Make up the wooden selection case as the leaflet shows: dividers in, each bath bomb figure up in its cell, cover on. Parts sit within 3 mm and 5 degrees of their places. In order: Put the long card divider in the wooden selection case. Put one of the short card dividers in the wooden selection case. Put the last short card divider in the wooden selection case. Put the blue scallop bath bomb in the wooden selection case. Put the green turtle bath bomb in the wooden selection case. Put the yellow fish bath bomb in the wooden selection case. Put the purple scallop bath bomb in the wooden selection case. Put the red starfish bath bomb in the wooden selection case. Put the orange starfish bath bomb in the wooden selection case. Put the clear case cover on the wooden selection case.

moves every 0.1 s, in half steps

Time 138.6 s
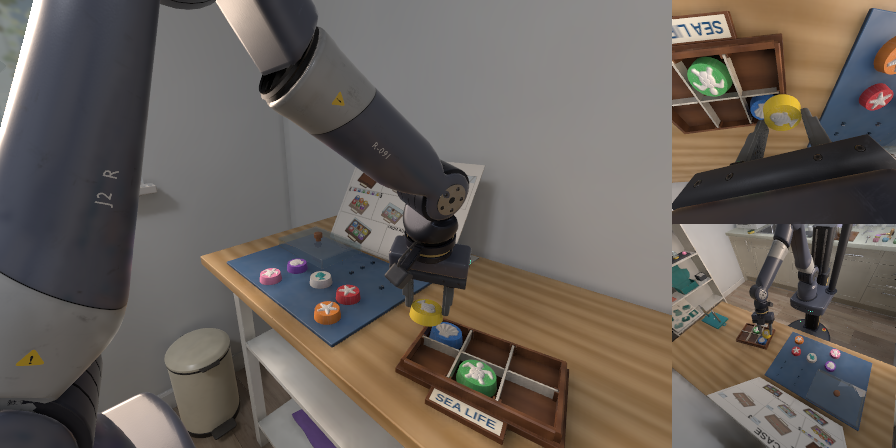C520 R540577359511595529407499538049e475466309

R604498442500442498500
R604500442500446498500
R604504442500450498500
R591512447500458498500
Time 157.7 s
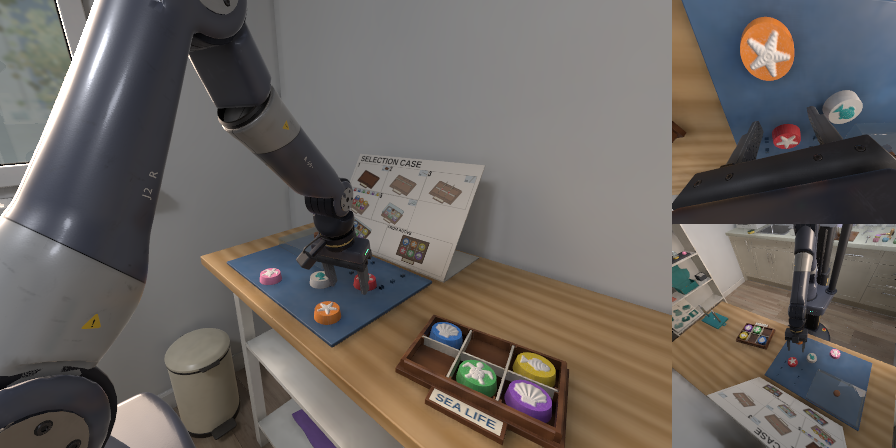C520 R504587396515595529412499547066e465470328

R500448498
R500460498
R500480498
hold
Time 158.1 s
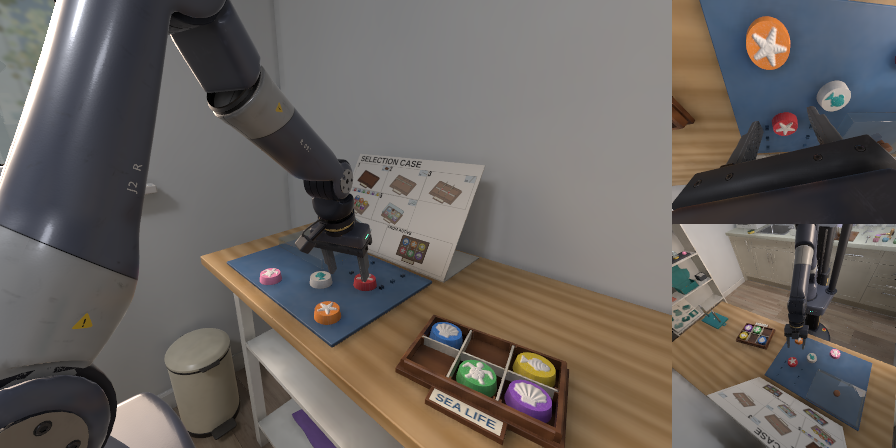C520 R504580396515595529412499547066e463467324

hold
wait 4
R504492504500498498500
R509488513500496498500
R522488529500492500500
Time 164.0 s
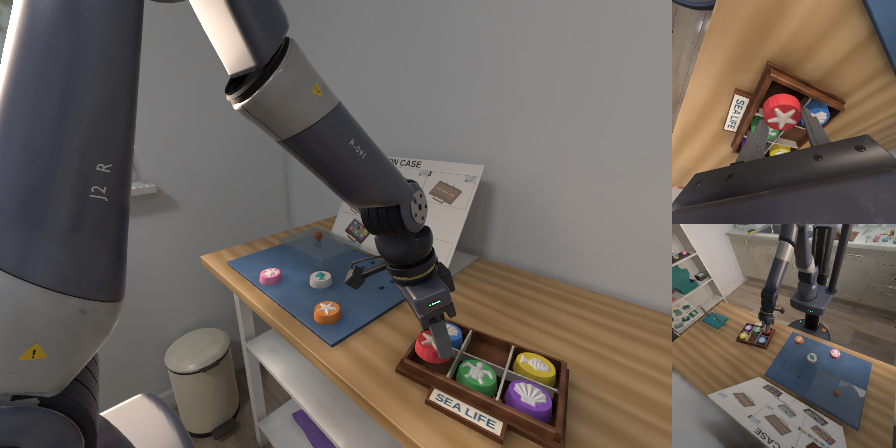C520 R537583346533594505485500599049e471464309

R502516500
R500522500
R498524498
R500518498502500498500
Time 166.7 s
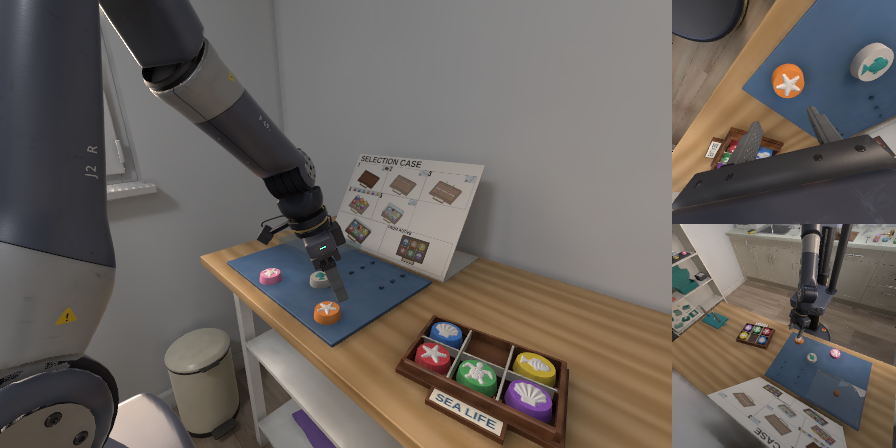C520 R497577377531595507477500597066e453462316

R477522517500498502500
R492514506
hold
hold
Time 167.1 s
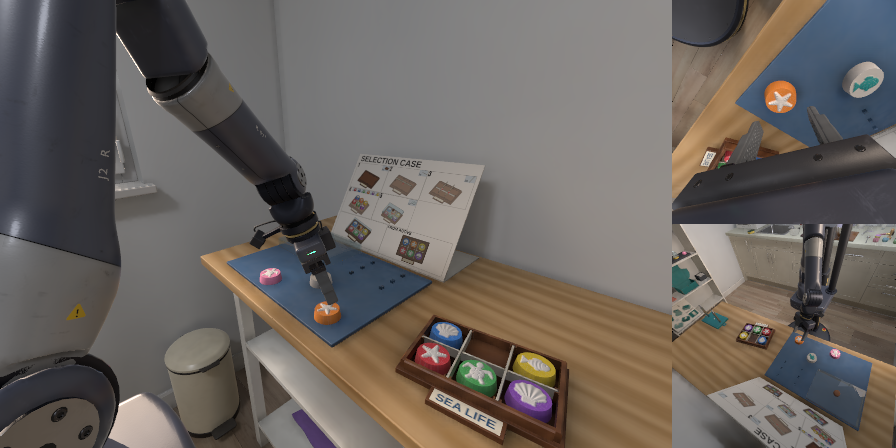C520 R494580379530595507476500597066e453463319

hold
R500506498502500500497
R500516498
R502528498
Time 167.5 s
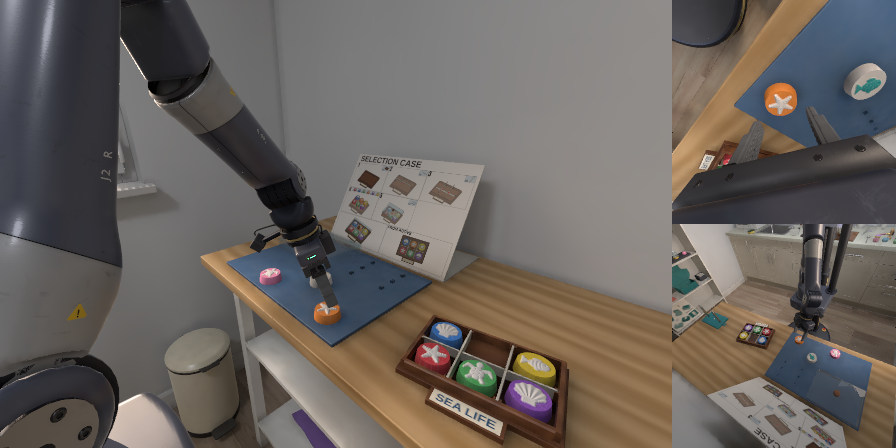C520 R494582379530595508476499597063e454463320

R502534498500498500500
R500530498
R500522498
R500516498
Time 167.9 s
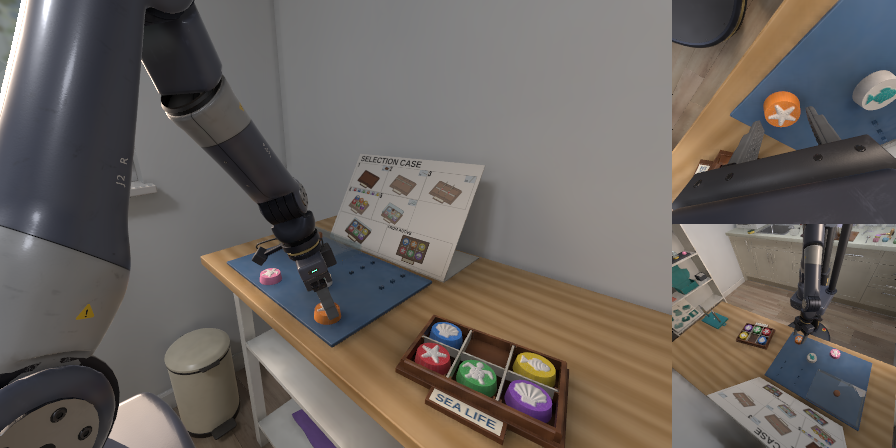C520 R494588379530595508475499597063e456466325

R500512498500500500482
hold
hold
hold
hold
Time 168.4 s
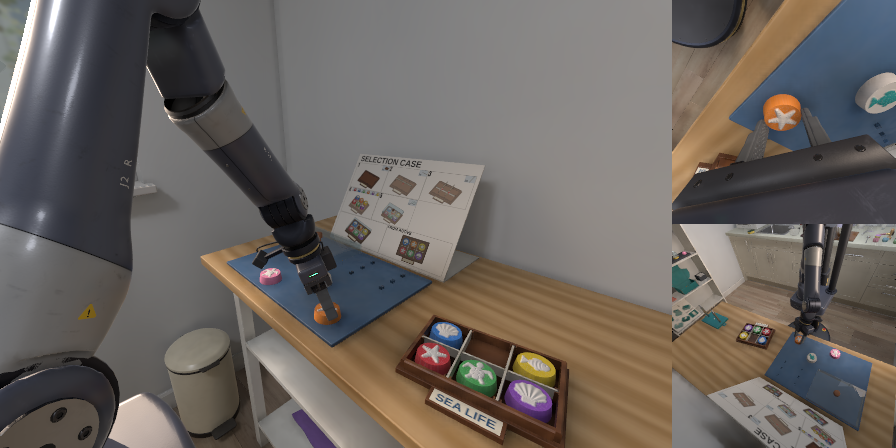C520 R494590379530595508475500597049e456466326

R500498498500500500494
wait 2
R500488498
R502476496
R517458491
R537446482500502500500
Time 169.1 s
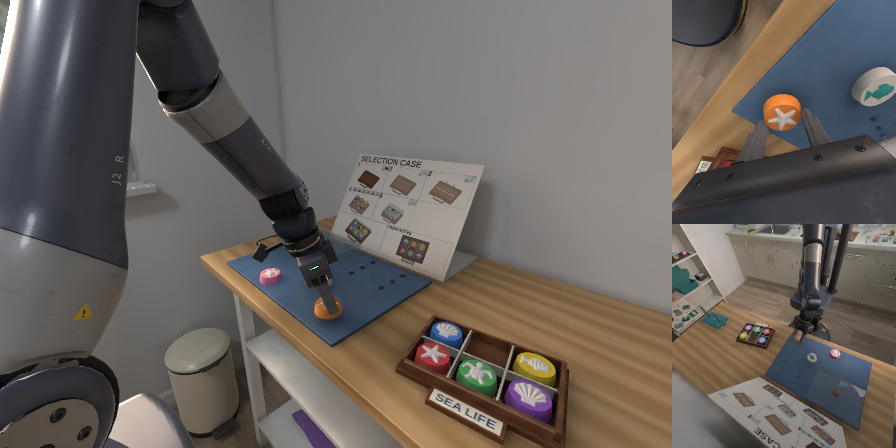C520 R495585378530595508475500597049e455464322

R570452468500504500500
R599466454500506500500
R615482449500506500500
R619492447500506500500
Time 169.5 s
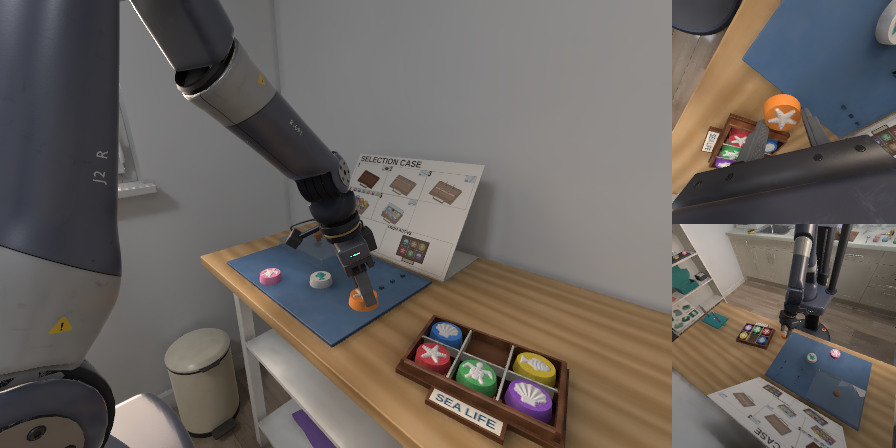C520 R515577370530595507479499598049e461463315

R619496447500506498500
R619498447500506498500
R621502445498506498500
R617506447498506498500
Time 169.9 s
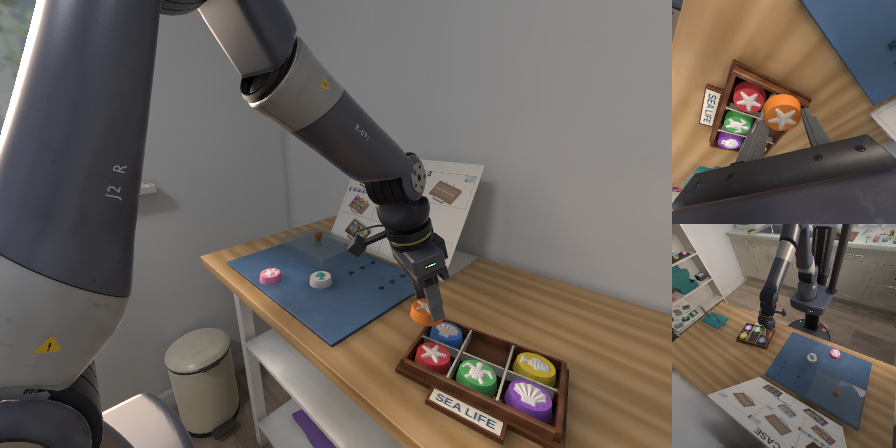C520 R541577358530595506483499599049e473466313

R603514454500506498500
R584522463
R556526475
R525522489
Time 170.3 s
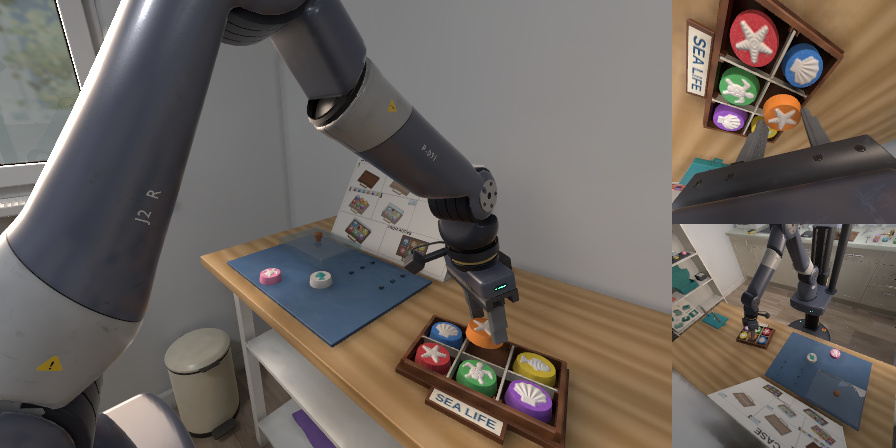C520 R560581350530595505486499599049e484472313

R508512496
hold
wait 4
R498500500
hold
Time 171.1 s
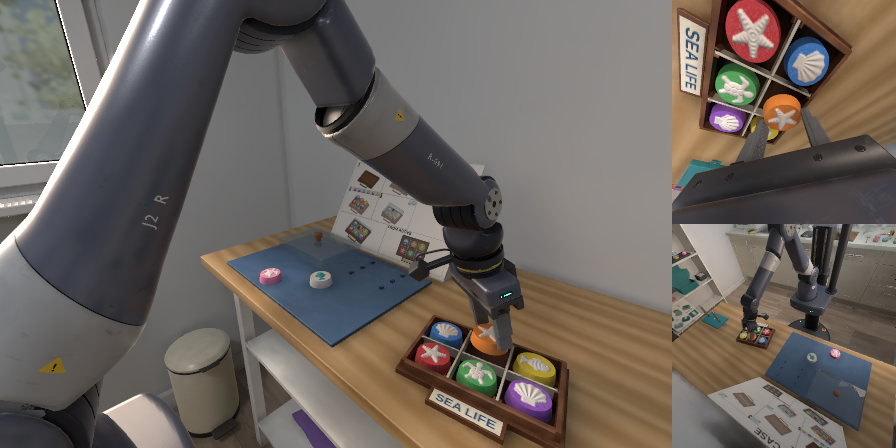C520 R561583350531595505486500599049e486473313

R498498500
hold
R498498498
R498500498
R498508498
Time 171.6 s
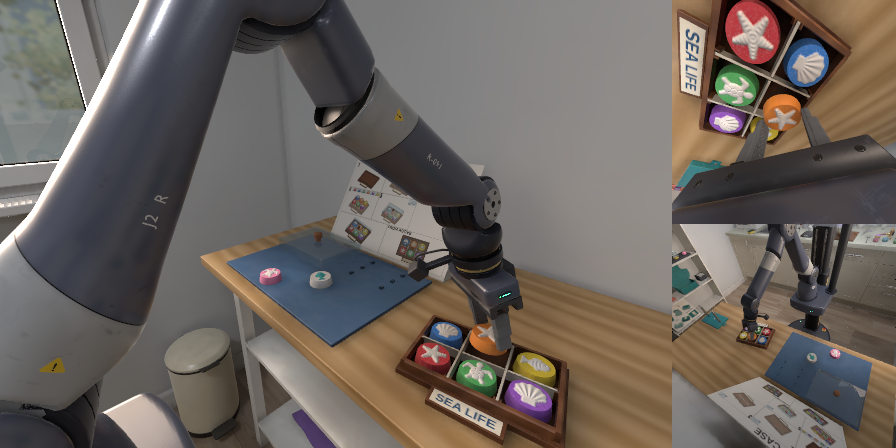C520 R560583350531595505486499599049e485473313

R498516498
R500522500
R500522500
R500518498
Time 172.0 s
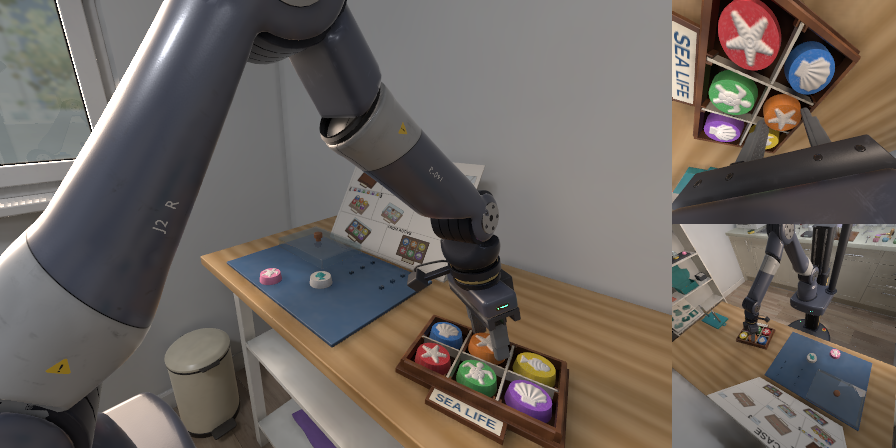C520 R560588350531595505486500599049e488475314

R498512498
hold
hold
R500500498500500500510
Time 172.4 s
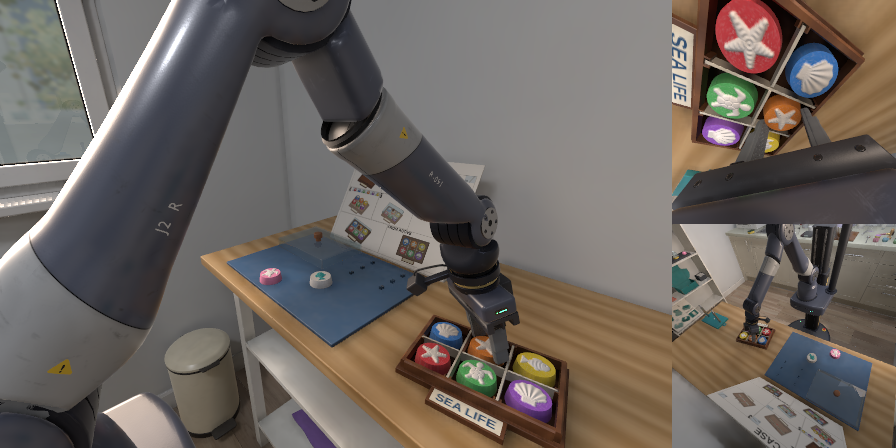C520 R560589350531595505486500599049e488475315

R500500498500500500505
hold
hold
R498496500
R498488500
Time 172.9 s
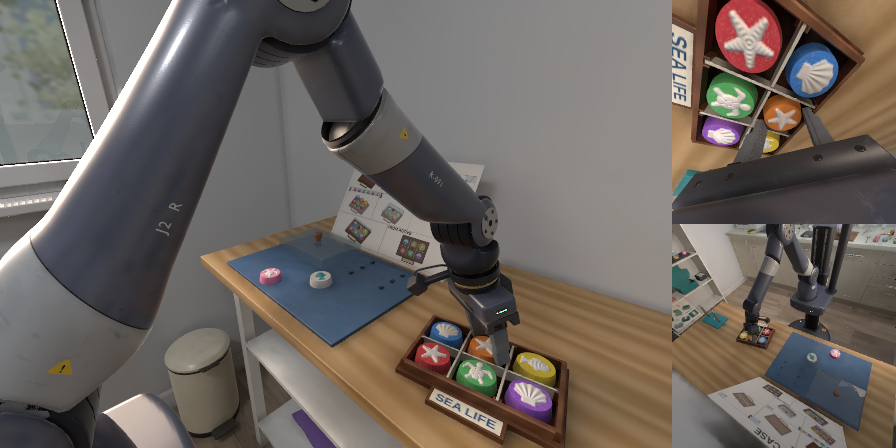C520 R560589350531595505486500599054e488475315

R498474500500500500494
R496450504
R489432513500496500500
R470424542500492498500
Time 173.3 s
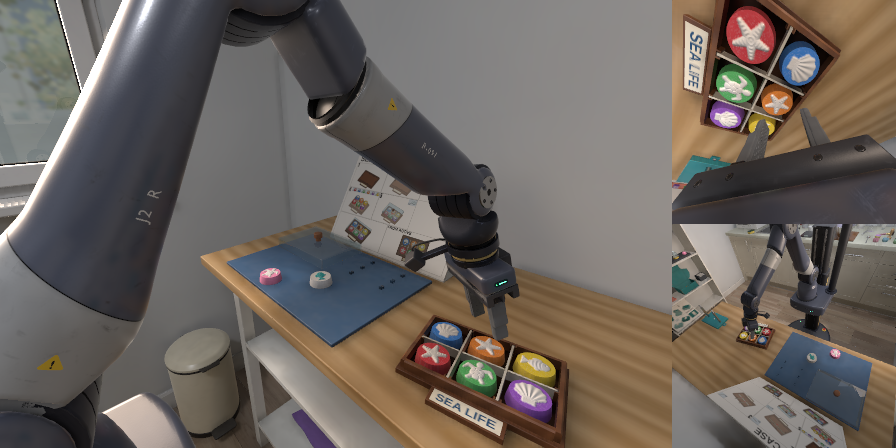C520 R559578352531595505484500599048e483471313

R450432571500490498500
R435454590500488498500
R430476598502486500500
R428490604502484500500
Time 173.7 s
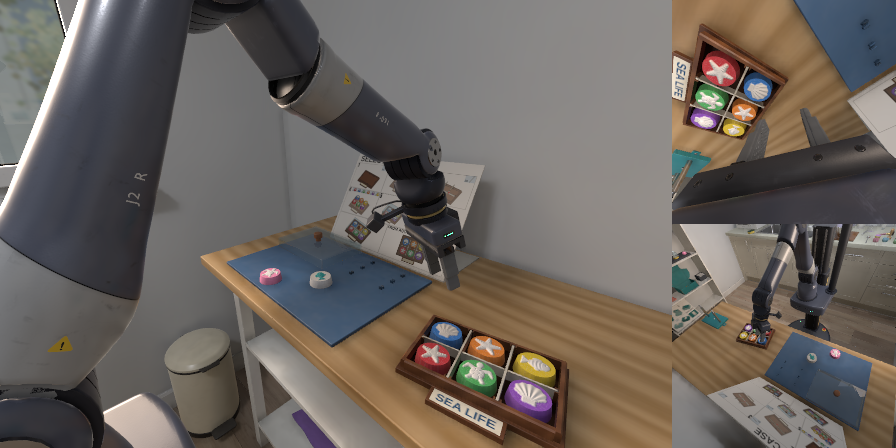C520 R545569373532594509474499597048e474468317

R428496606500484498500
R430500604500484498500
R428498604502482498500
R428500604502482500500
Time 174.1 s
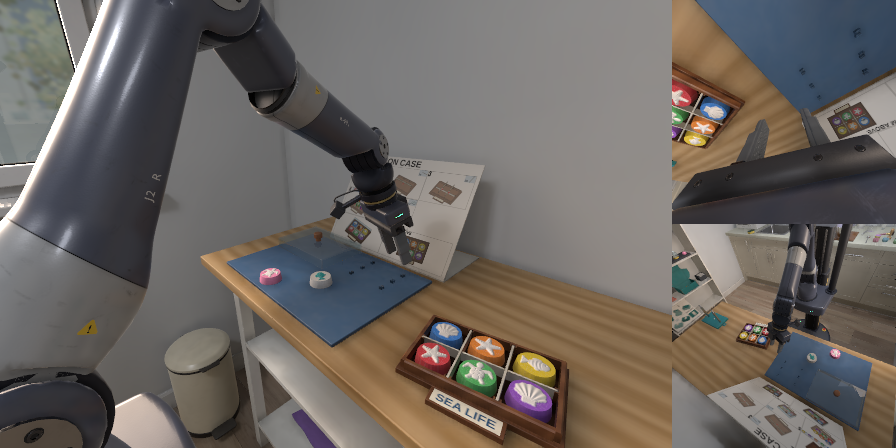C520 R529569396532594513462500592048e469470326

R428498604502482500500
R428500604502482498500
R428498604502482498500
R428498604502484500500
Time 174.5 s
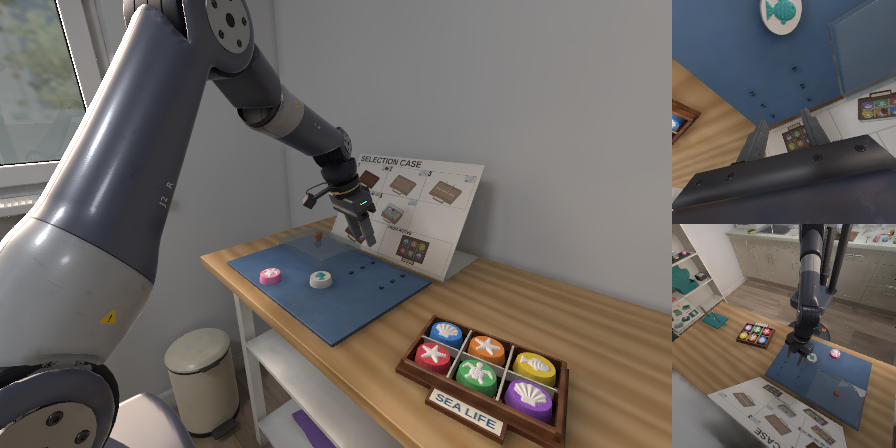C520 R513569420531594517450500587048e464476338

R428498604502484500500
R428498606502484498500
R428498606502484498500
R428500604502484498500
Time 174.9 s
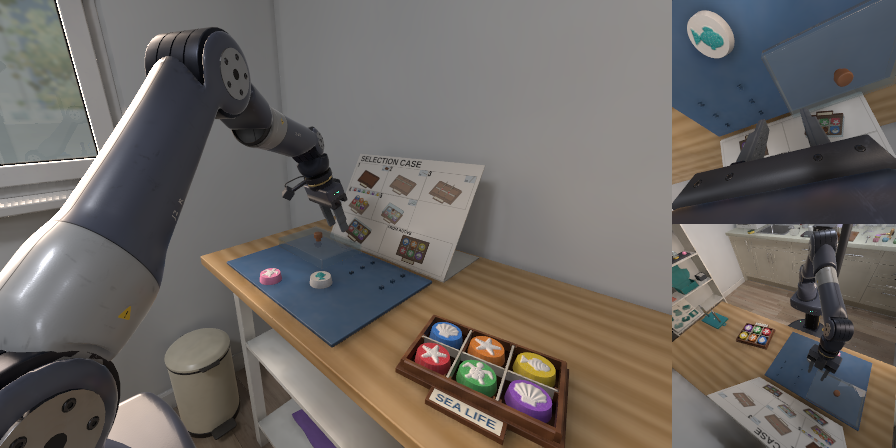C520 R497569443529593521440500580048e459486351

R430502600502486500500
R437510589502488500500
R450516571502492500500
R467520546502494500500
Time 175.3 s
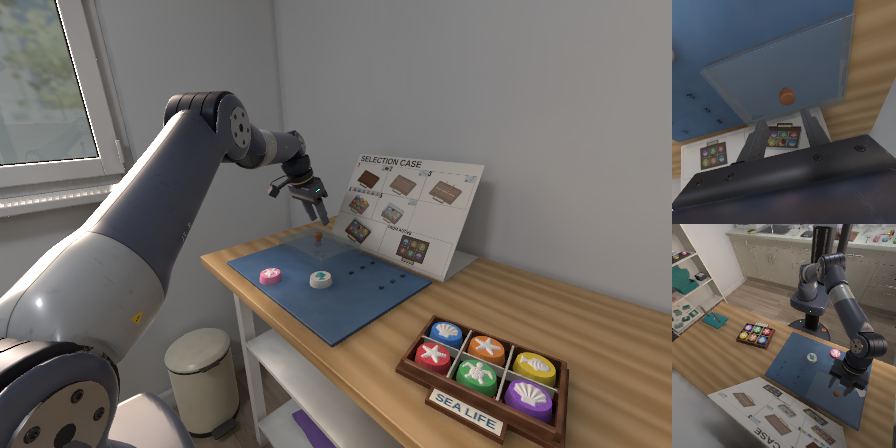C520 R484572461528593524434500575048e454501363

R485518523
R496510506
R498502500
hold
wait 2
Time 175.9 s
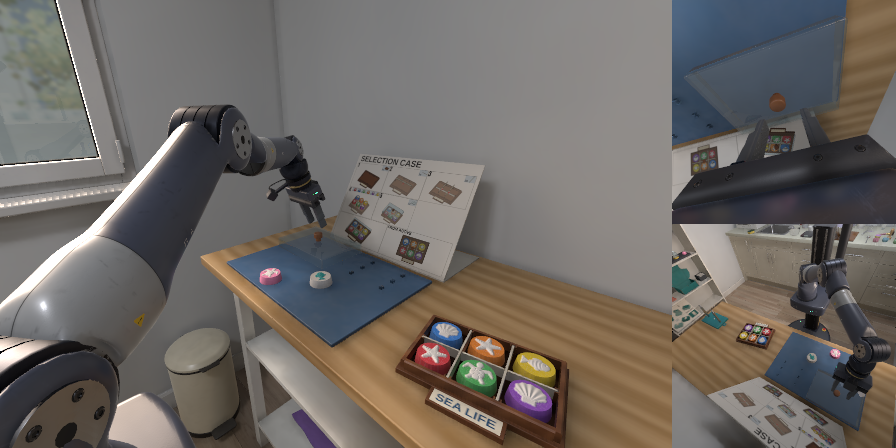C520 R483574463527593525434500575048e453505366

hold
R502496496
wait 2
R500498496
hold
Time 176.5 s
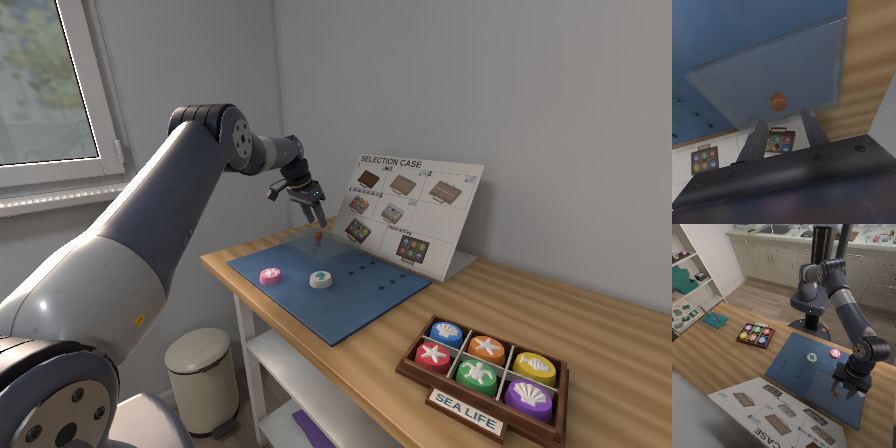C520 R483574463527593525434500575048e453505366

R500498496502500498490
R500506498
R498514498
R498526498
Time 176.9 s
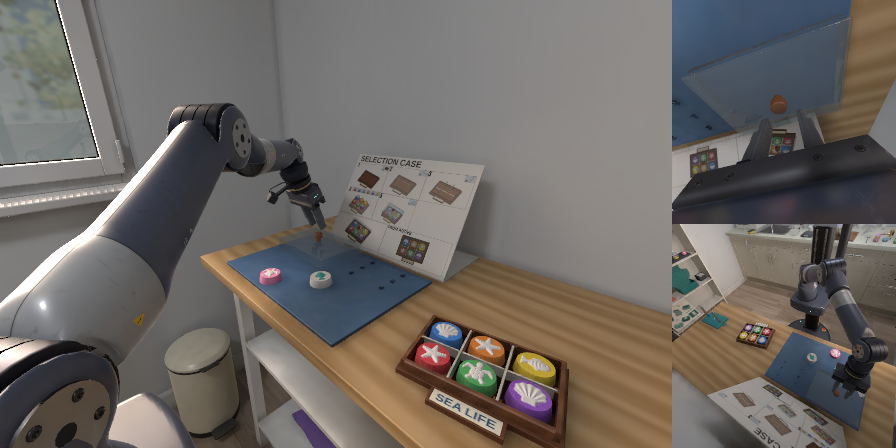C520 R483577463528593525434500575038e453505366

R500532496
R500530496
R500522496
R500514498
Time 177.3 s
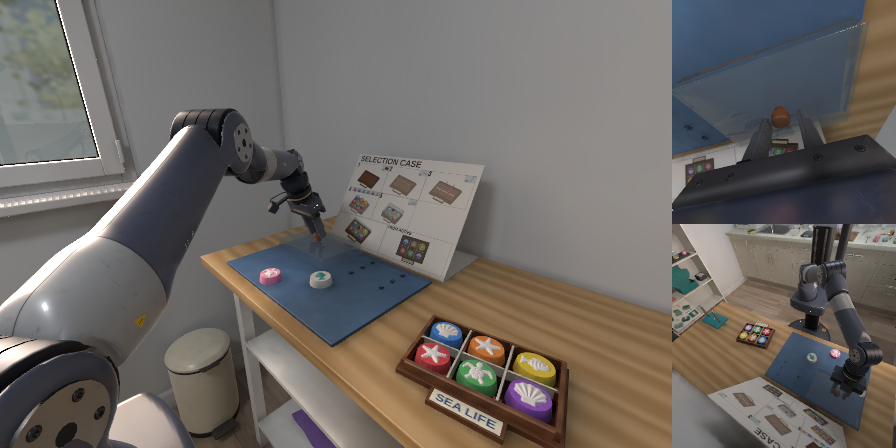C520 R483583463528593525434500575038e453506367

R500508498500500500462
R500504498
hold
hold
